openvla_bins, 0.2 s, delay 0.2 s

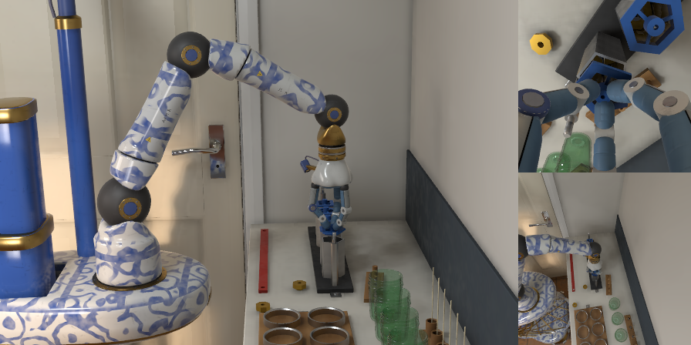R 164 112 1814, 3 97 25, 99 -7 12, 8, tips 0 -13 146, 10 5 146, -10 6 147. Base. Camera 720, -3 -97 -26

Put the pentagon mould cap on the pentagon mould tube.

128 132 129 127 128 128 0 128 128 128 128 128 128 128 128 128 128 128 128
